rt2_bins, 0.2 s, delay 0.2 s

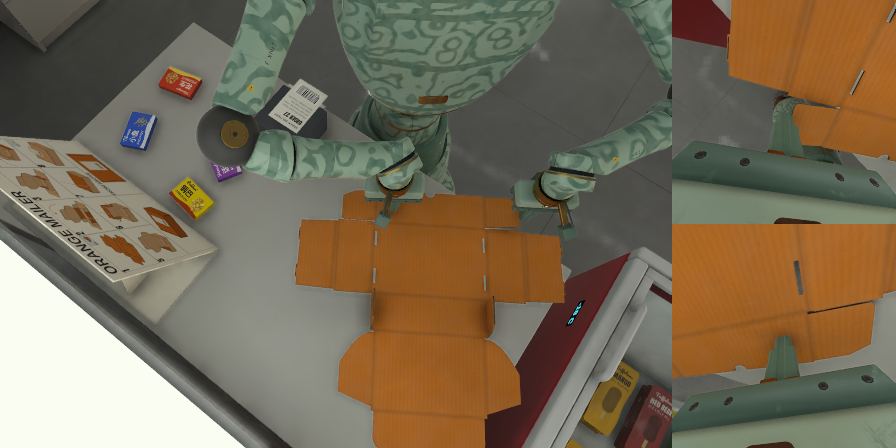R 331 -79 15, 2 9 -100, -10 -99 -10, 0. L 363 197 28, 1 0 -100, -9 -100 0, 0. Base. Camera 687 -222 970, -31 2 -95, 3 100 1

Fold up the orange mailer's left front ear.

0 128 128 128 128 128 128 255 126 112 138 114 130 128 255 128 128 128
